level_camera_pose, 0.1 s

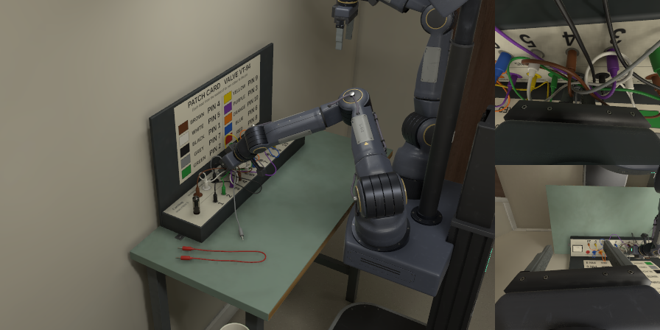R 320 647 1794, 0 100 -1, -43 0 -91, 100. L -79 1027 1598, -48 76 43, -66 0 -75, 12. Base. Camera 1110, 0 53 85, 100 0 0
R580662698500600499457500409100 L480757650452576543434500425012 B500500500

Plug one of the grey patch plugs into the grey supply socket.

L480757649451576543434500425024
